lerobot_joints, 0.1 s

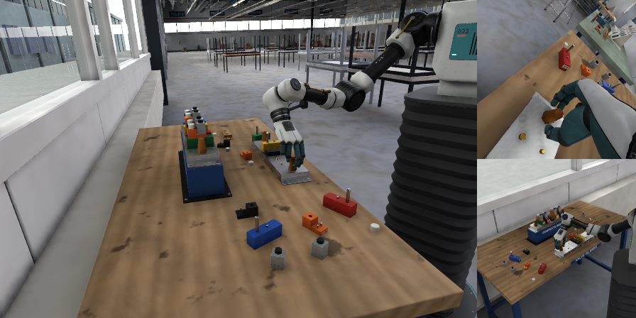R joints 37 23 67 54 -95 -69, 543 -321 942, 0 -1 -100, 39 92 -1, 34, tips 15 22 124, 24 71 125, 6 72 125, -10 40 66, -21 39 59. Torso joints 448. Base. Camera 1292 241 1327, -62 -69 -37, -73 68 -4
{"j1.pos": 37.4, "j2.pos": 22.9, "j3.pos": 67.5, "j4.pos": 54.0, "j5.pos": -94.8, "j6.pos": -69.5, "grip.pos": 36, "thumb_x.pos": 14.9, "thumb_y.pos": 22.1, "thumb_z.pos": 124.4, "index_x.pos": 23.8, "index_y.pos": 71.2, "index_z.pos": 125.0, "middle_x.pos": 5.7, "middle_y.pos": 71.8, "middle_z.pos": 125.4, "ring_x.pos": -9.6, "ring_y.pos": 40.3, "ring_z.pos": 65.8, "little_x.pos": -21.4, "little_y.pos": 39.0, "little_z.pos": 59.4, "t1.pos": 447.7, "forward.pos": 0.0, "left.pos": 0.0, "turn_left.pos": 0.0}

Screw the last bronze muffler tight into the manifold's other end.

{"j1.pos": 45.2, "j2.pos": 21.1, "j3.pos": 55.3, "j4.pos": 52.5, "j5.pos": -101.6, "j6.pos": -86.0, "grip.pos": 36, "thumb_x.pos": 14.8, "thumb_y.pos": 22.4, "thumb_z.pos": 124.3, "index_x.pos": 23.7, "index_y.pos": 71.2, "index_z.pos": 125.0, "middle_x.pos": 5.7, "middle_y.pos": 71.2, "middle_z.pos": 125.4, "ring_x.pos": -9.7, "ring_y.pos": 40.7, "ring_z.pos": 65.0, "little_x.pos": -21.2, "little_y.pos": 39.1, "little_z.pos": 59.5, "t1.pos": 447.7, "forward.pos": -0.1, "left.pos": -0.1, "turn_left.pos": 0.0}
